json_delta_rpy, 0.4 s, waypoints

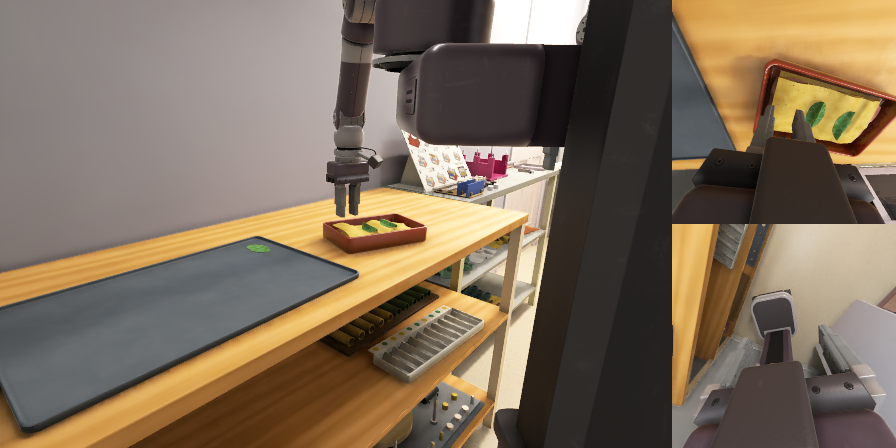R 321 -139 1098, 0 0 -100, 0 -100 0, 94. L 525 287 943, 0 0 -100, 58 -82 0, 28. Base. Camera -437 267 1195, 96 5 -29, 5 -100 2

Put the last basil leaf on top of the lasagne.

{"right": {"position": {"x": 0.5, "y": 0.8, "z": 0.0}, "rotation": {"roll": 0.0, "pitch": -0.1, "yaw": 0.0}}, "left": {"position": {"x": -55.1, "y": 139.5, "z": -13.9}, "rotation": {"roll": 0.1, "pitch": -0.1, "yaw": 13.1}}}
